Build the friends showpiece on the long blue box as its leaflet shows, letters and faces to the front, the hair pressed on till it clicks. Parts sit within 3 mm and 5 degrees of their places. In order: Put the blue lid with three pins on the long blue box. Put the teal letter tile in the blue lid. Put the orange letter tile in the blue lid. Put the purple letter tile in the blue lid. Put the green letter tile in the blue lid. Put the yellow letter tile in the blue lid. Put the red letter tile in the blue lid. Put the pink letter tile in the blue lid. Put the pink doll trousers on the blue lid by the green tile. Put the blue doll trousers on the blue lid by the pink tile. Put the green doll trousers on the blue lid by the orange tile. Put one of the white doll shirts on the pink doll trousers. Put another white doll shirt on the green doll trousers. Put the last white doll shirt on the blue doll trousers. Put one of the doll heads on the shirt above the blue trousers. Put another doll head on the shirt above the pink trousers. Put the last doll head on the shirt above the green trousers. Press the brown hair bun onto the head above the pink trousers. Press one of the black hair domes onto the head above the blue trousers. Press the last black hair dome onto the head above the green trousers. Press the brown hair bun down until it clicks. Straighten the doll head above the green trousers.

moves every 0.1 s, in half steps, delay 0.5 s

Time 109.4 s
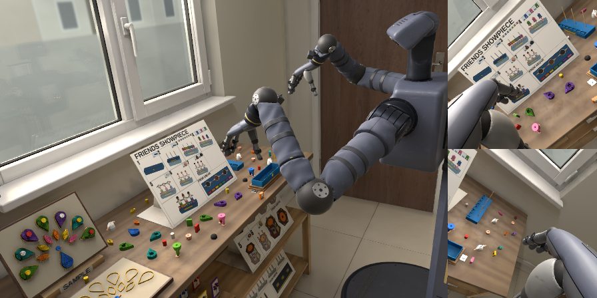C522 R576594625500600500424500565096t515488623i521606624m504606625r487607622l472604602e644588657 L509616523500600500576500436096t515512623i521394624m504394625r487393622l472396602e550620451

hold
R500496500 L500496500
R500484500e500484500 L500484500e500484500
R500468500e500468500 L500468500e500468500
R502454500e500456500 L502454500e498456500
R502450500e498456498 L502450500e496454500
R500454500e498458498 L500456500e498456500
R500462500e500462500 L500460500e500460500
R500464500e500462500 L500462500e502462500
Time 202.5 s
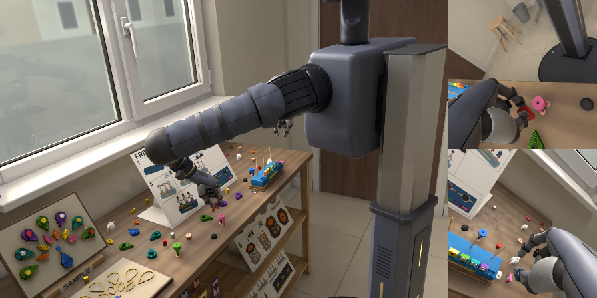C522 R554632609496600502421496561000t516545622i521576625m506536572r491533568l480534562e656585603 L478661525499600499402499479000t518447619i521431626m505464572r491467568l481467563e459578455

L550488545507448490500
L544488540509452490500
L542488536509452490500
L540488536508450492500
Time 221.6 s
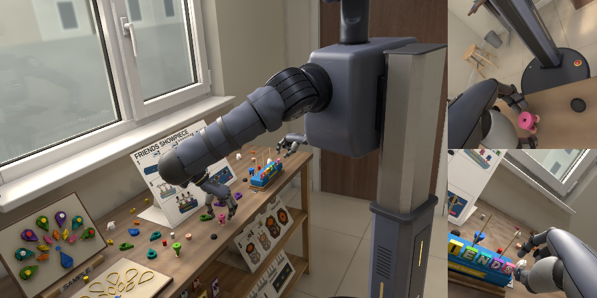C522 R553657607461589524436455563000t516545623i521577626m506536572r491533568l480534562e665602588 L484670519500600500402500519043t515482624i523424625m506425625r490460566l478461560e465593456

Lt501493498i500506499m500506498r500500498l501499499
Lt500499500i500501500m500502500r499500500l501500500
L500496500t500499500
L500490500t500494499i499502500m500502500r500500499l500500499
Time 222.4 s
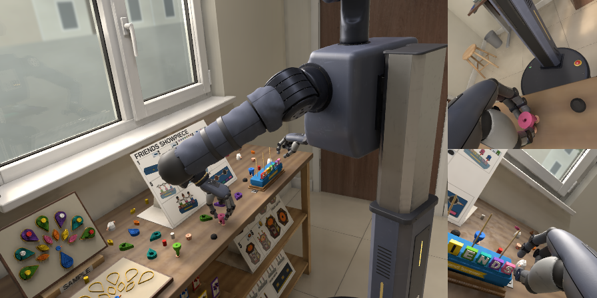C522 R553657607461589524436455563000t516545623i521577626m506536572r491533568l480534562e665602588 L484670519500600500402500519020t515471624i524435625m506437625r490460566l479461559e465593456

Li499508498l500500498
Li499507498r500500497l500500498
Ll500500498
L506492506500496500500t500491497i500505498m500504498r500499497l500499498
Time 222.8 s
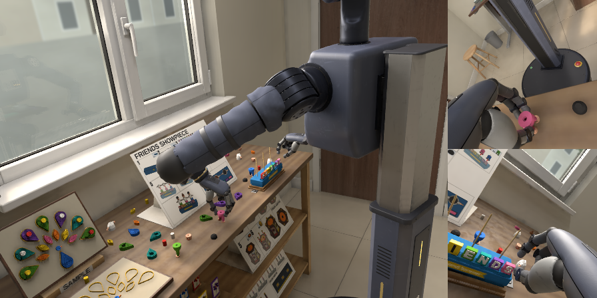C522 R553657607461589524436455563000t516545623i521577626m506536572r491533568l480534562e665602588 L484666519500600500402500519017t515468624i523435625m506438625r490460563l479461557e464592455

L519474523500480500500t500492498l500499498
L534456544500462500500r500499498
L546442567498446498500t501489497i499506499r500499498
L553434583498436498500t501488497m499505499l500499499
L557434593500434498500r500499499
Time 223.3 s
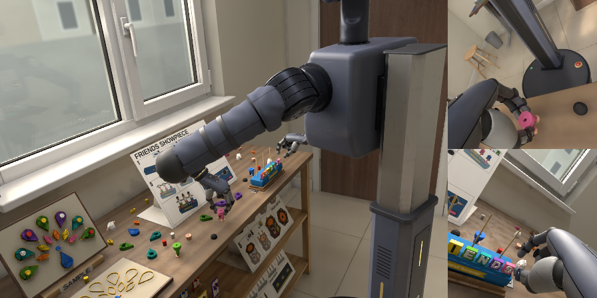C522 R553657607461589524436455563000t516545623i521577626m506536572r491533568l480534562e665602588 L484665519500600500402500519017t515469624i523436625m506438625r490460559l479460554e464591454

L557440597500432500500t501489497r500498499e496496534
L557444599500432500500t501491498i499505499m500504498
L556446603500434498500t501493499i499504499m500503499
L556450605502434498500t501495499i499503499m500502499
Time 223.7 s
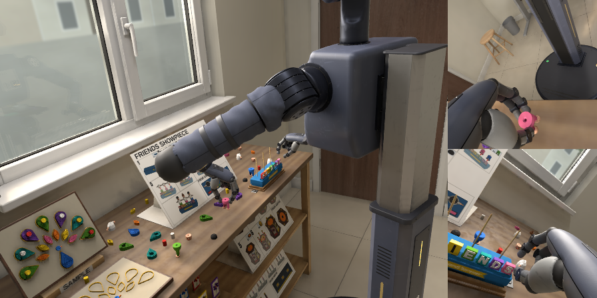C522 R553657607461589524436455563000t516545623i521577626m506536572r491533568l480534562e665602588 L490657528500600499400500494017t515469624i524436625m507438625r490459557l478459552e463590455

L556454605502434498500t500496499m500501499r499501501l501500501
L556458607502434498500t500497499i500502499r500501502l501501502
L556462609502434498500t500498499m500500499r500501503l501501503
L558468609502432500500t500496499m500501500r500501503
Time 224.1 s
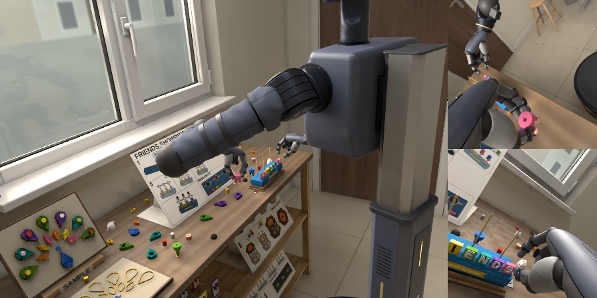C522 R553657607461589524436455563000t516545623i521577626m506536572r491533568l480534562e665602588 L502644548501600499415500447017t515469624i524436625m506438625r490457556l478458551e463590462

L556480605502434500500t500493498i499504499m500502499
L553502595502438502500t501488497i499506499m500505499r500500499l500500499
L542522572502448502500m500505498r500499498
L524540541502468502500i499507498m500505498l500499498
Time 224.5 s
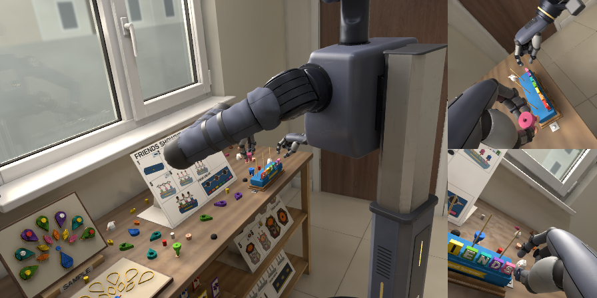C522 R553657607461589524436455563000t516545623i521577626m506536572r491533568l480534562e665602588 L514634571504600500450502413018t515470624i523435625m506438625r490458557l478459552e466592479

L507542514502486502500t501490497r500499498l500499498
L500526502t501492498i499505499m500504499
Lm500503499
Lt501492498
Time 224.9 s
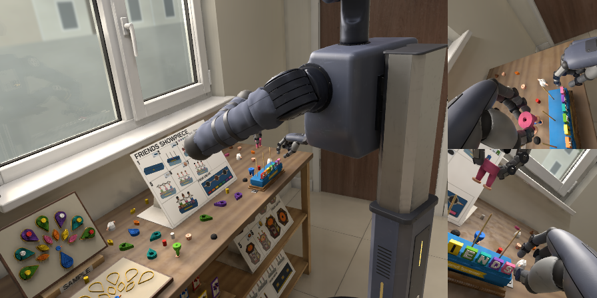C522 R553657607461589524436455563000t516545623i521577626m506536572r491533568l480534562e665602588 L525630593504600502495502400017t515469624i524436625m506438625r490458559l479459554e478596501

Lt501494499i500504499
L500504500t501495499m500502499
L500510498500502498500t500496499i500503499m500501500r500500501l501501501
L500518496t500496499r500501502l501501502
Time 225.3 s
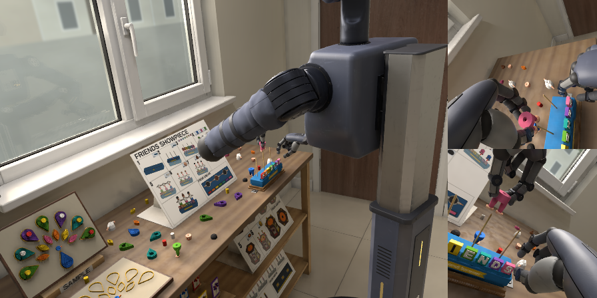C522 R553657607461589524436455563000t516545623i521577626m506536572r491533568l480534562e665602588 L528637599503600503510503401017t515469624i523436625m506439625r490457557l478458551e485601506

L498526498t500497499i499502499r500501503
L500534500l500501502
L500538500r500501502l500501502e502510492
L500544498t501494499i500504499m500502499e504512492
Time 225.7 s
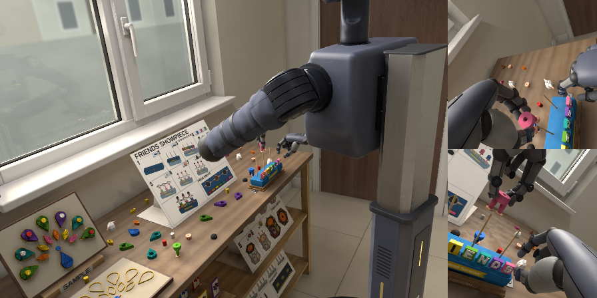C522 R553657607461589524436455563000t516545623i521577626m506536572r491533568l480534562e665602588 L528637599503600503510503401017t515470624i524436626m506438625r490457556l478458551e485601506

L500556498t501491498i500505499m500503499r500500499l500499500e509518488
L502564500t501490498r499499498l500499498
L500556500t501491498i499505499m500504499r499499497
L500542498502500500500t501493498m500503499l500499498
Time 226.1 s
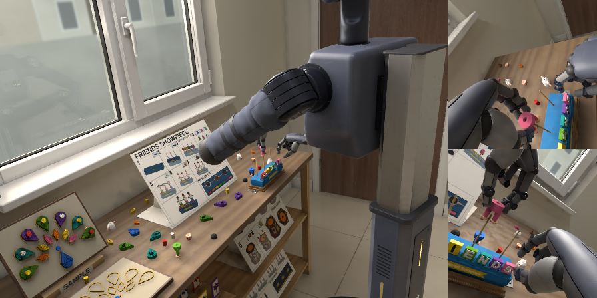C522 R553657607461589524436455563000t516545623i521577626m506536572r491533568l480534562e665602588 L528643599504600503509503400018t515470624i524436625m506438625r490458559l479460553e486603504

L502524496t501495499i499504499
L502512496t501497499i499503499m500502499l501500500
L502502498m500501499r500500502l501501501
L502502498t500498500i500502500r500501503l501501502
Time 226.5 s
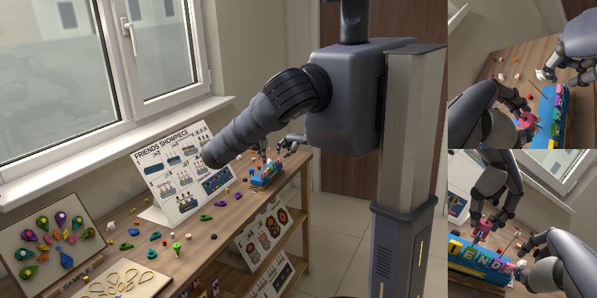C522 R553657607461589524436455563000t516545623i521577626m506536572r491533568l480534562e665602588 L529654598504600503509503400017t515469624i524436625m506438625r490458559l478459554e488607503

Lt500496499i500504499l500501503
Lt501492498i499505498m500503499r500500501l500500501
Lt501493498r500499499l500499499
Rt499476502i496497500m501507503r500505499l499503499 Lt501496499i499503499m500501499l500499499
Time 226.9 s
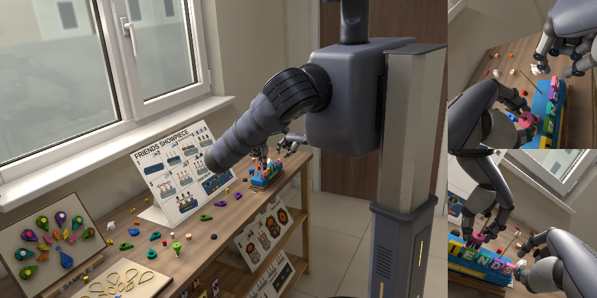C522 R553657607461589524436455563000t516545623i521577626m506536572r491533568l480534562e665602588 L529660598504600504509504400017t515469624i524435625m506438625r490458557l478459552e489609501

Rt499473502i496499500 Lt500500501i500501500m500501500r500501500l501500500
Ri496500500m500506502 Lt500502500i501499500m500498500r500501501l500501501
Ri497501500l500502500 Lt500503500i500497500m500497500
Rr499502500 Lt500504499i500496500m500496500
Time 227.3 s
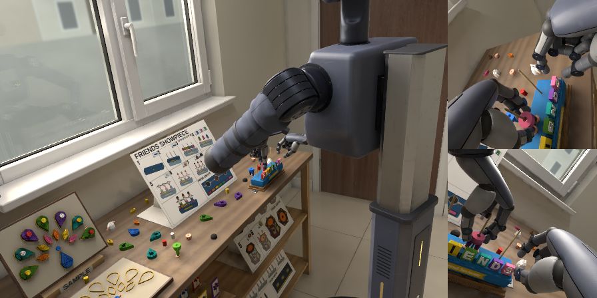C522 R553657607461589524436455563000t516545623i521577626m506536572r491533568l480534562e665602588 L529660598504600504509504400017t515469624i524436625m506438625r490459560l478460555e489609501

Lt500506500i500494500m500493500r500500501l501500501
Rl500501499 Lt500506500i500495500m500493500r500500502l501500502
Rr500501500 Lm500494500r500502503
Lr500502503l500500502
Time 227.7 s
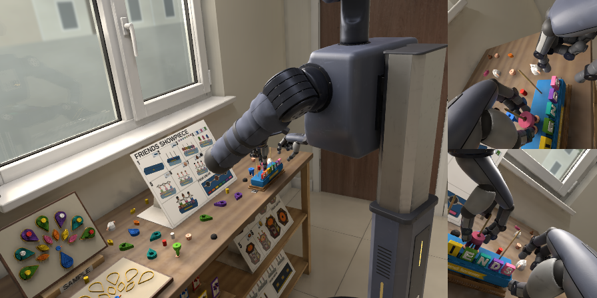C522 R553657607461589524436455563023t515521625i517575626m507543575r491537567l479537561e665602588 L529660598504600504509504400019t515471625i524435625m506438625r490459560l478460554e489609501

Lr500501503l500500502
L500490500
L500468500l500500502
L500444500r500499501
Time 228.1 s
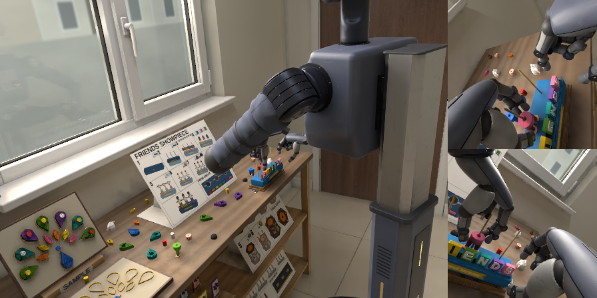C522 R553657607461589524436455563027t515518625i515576626m506543575r490539567l479538561e665602588 L529660598504600504509504400031t514476624i524429625m506431625r490459561l478460555e489610501

L500422500r500499501
R496496508500500498500 L494416498496500496500l501501501e475464515
R482488527496500494500 L482430491487496487500
R461480550493498488500e460478540 L463446478477490475500
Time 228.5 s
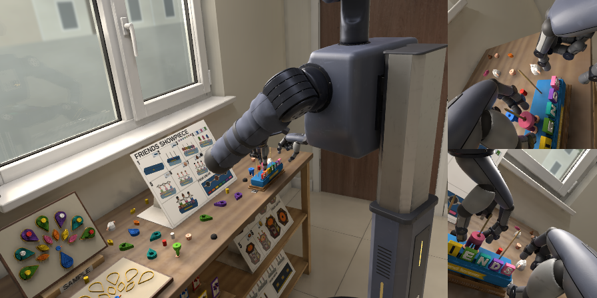C522 R553657607461589524436455563027t515518625i515576626m506543575r490540566l479539560e665602588 L529660598504600504509504400035t514478624i524428625m506428625r490461564l478460558e489609501

R438474571489494481500e433466558 L440454463470486460500
R418480570485488475500e408462565 L423458446471488452500
R399496542484476469500 L416466429479496451500
R391512508484466467500 L415476415492504456500
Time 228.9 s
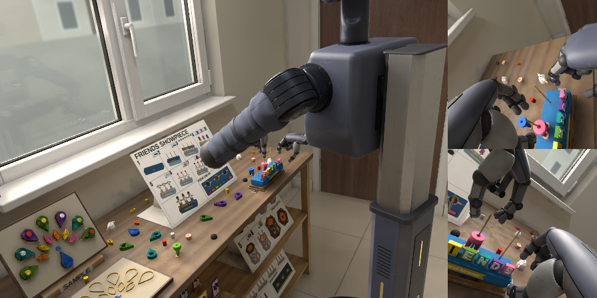C522 R553656608462589524436455563027t515518625i515576626m506543575r490540566l479539560e664602589 L529645598505600503509503400035t514478624i524428625m506428625r490460566l478460559e485604503

R397528472486462467500 L417488407506510464500
R416536453490464471500 L421496403518514473500
R443532451493472478500 L425502400525518479500
R468522464497482488500 L432508398533522486500
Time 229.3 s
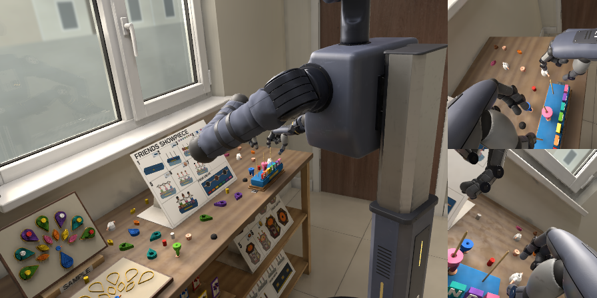C522 R541653620473595516428469562027t515518625i515576626m506543574r490540566l479539560e651596599 L519634589531594487515481403036t514478624i524428625m506428625r490460566l479461560e477599498

R487510481498492496500 L436514396538522492500
L438518396540522498500
R502500500500500500500 L440522394540520502500
L440526394538518506500
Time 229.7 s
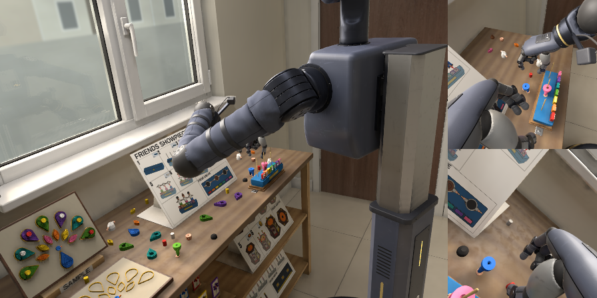C522 R520658616494600502410494543027t515518625i515576626m506543574r490540566l479539560e623590606 L502630570554583486504481402036t514478624i524428625m506428625r490460566l479461560e469600474

R500500500 L442530397536514510500
Re498492502 L444534397531514514500
L446538399523512517500
L445540401517512521500
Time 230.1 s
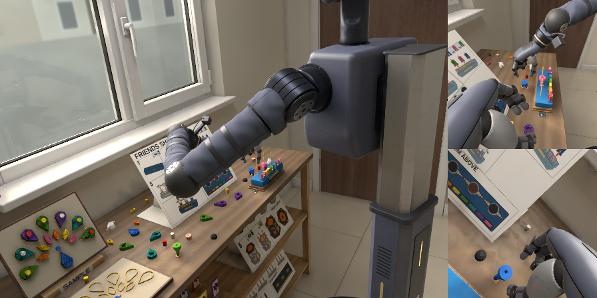C522 R516661611500600500407500535027t515518625i515576626m506543574r490540566l479539560e617590606 L488632549557582500487509401036t514478624i524428625m506428625r490460566l479461560e469600447

L445544403509512525500e508468456
L445546405500514530500e502462464
L447548409492518536500e497462474
L449550413488520539500e495462480
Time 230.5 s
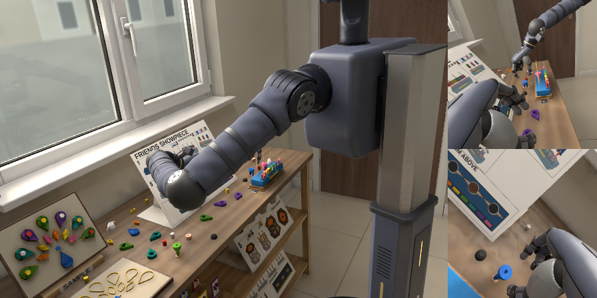C522 R516661611500600500407500536027t515518625i515576626m506543574r490540566l479539560e616590606 L476638527552584516475533409036t514478624i524428625m506428625r490460566l479461560e474596428

L449550415484522541500
L452546423482522541500
L463536442484518535500
L476524463489514523500
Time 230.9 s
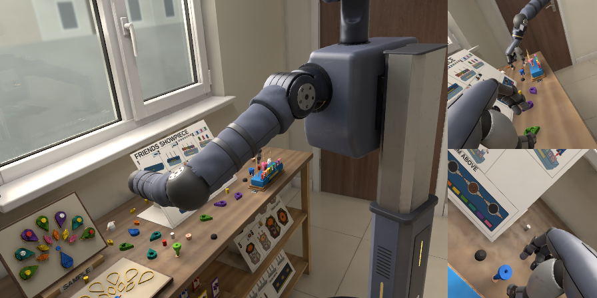C522 R516661611500600500407500536027t515518625i515576626m506543574r490540566l479539560e616589606 L463647506537591519461534414036t514478624i524428625m506428625r490460566l479461560e477589418

L489510483495508512500
hold
hold
hold
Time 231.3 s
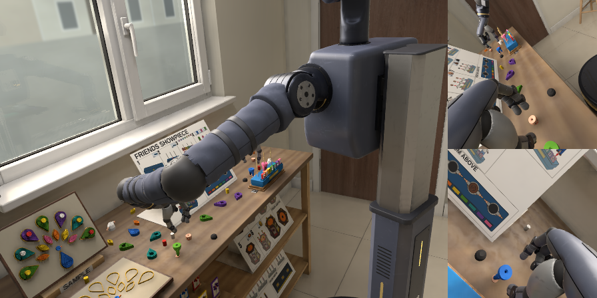C522 R516661612500600500407500536027t515518625i515576626m506543574r490540566l479539560e616589606 L451658488511599505442511420036t514478624i524428625m506428625r490460566l479461560e476581414

Rt500498500i500503500m500500502
Rt500490501i501512501m499500515
Rt500479500i502521500m499517538
Rt500474499i505524499m499549547
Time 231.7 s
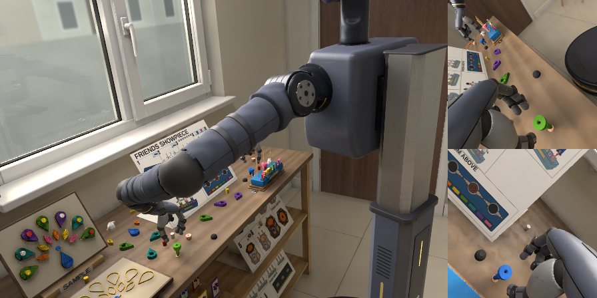C522 R516661612500600500407500536027t515518625i515576626m506543574r490540566l479539560e616589606 L448661482500600500436500423036t514478624i524428625m506428625r490460566l479461560e476579413

Rt500479498i507517498m501561534
hold
Ri504504499m501523500
hold
Rt500502501i501496501m500498500
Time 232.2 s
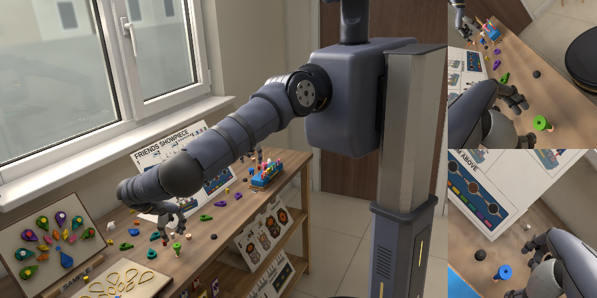C522 R516661612500600500407500536052t515504626i517592627m505549602r490540566l479539560e616589606 L448661482500600500436500423036t514478624i524428625m506428625r490460566l479461560e476579413

R498506496500498500500t500510501i500486501m500488500
R498514492t500513501i500486501
R496522492500496500500t500513501i500489500m500488500
R496528494500496500500i500490500m500488500
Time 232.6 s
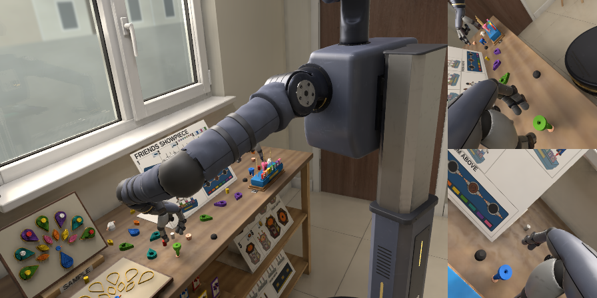C522 R516661612500600500407500536096t515488623i523605624m506605625r490540566l479539560e616589606 L448661482500600500436500423036t514478624i524428625m506428625r490460566l479461560e476579413

R498534496i500489500m500488500
R500534496t500502498i500489500m500488500
R502522498t500507499i500496500m500495500
R500508500t500510500i500495500m500495500
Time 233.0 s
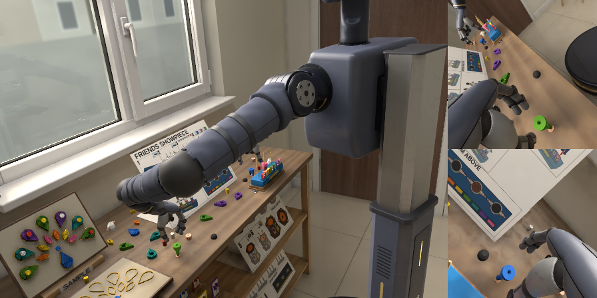C522 R516663610500600500406500534081t515497624i524592626m506595625r490540566l479539560e616590605 L448661482500600500436500423036t514478624i524428625m506428625r490460566l479461560e476579413

Rt500511500m500496500
Rt500501500m500497500r500501499
Rt500501500
Rt500500499i500498500m500499500
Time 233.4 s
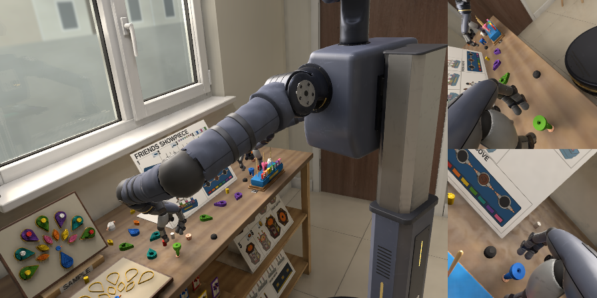C522 R515670609500600500406500533060t515505625i524579626m506580625r490540566l479539560e614593604 L448661483500600500436500423036t514478624i524428625m506428625r490460566l479461560e476579413

R502500500t500501500i500497500m500498500
Rt500509500i500489500m500490500r500500501
Rt500512500i500488500m500488500
Rt500512500i500494500m500489500
Rt500511500i500496500
